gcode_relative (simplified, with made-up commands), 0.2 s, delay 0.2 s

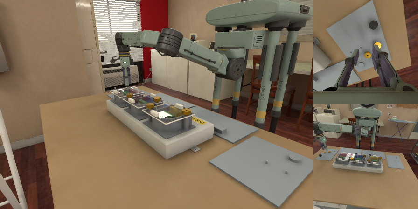R 577 -451 77, 0 0 -100, -49 -87 0, 36. Base. Camera 1073 500 309, -56 -75 -34, -79 61 -3

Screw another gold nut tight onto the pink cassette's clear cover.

G91 G1 X-5.0 Y-8.4 Z-4.5 A-0.1 B-0.1 C1.6 S35.8
